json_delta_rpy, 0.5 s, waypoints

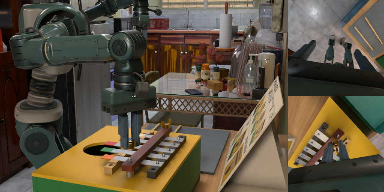R 178 -739 215, 0 1 -100, -93 -36 -1, 17. L 395 133 349, 0 0 -100, 0 -100 0, 110. Base. Camera 36 -1523 498, 21 95 -22, 98 -22 -1

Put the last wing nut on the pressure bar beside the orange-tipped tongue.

{"right": {"position": {"x": -3.6, "y": -13.3, "z": -12.6}, "rotation": {"roll": -0.7, "pitch": 0.2, "yaw": 0.1}, "grip": 0.08}, "left": {"position": {"x": 0.0, "y": 0.2, "z": -0.1}}}
